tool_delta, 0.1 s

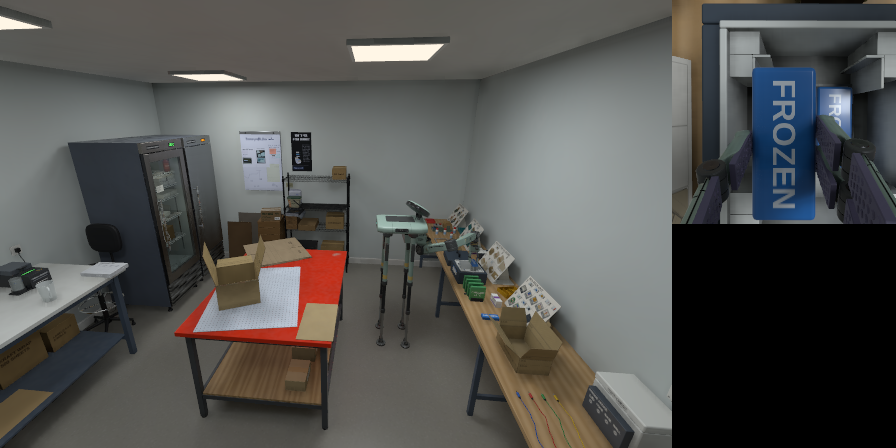R 1287 1279 2596, -2 97 -26, -99 1 10, 49. Base. Camera 2255, 0 33 94, 100 0 0

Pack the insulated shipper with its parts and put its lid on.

R499500505500500500489 B500500500
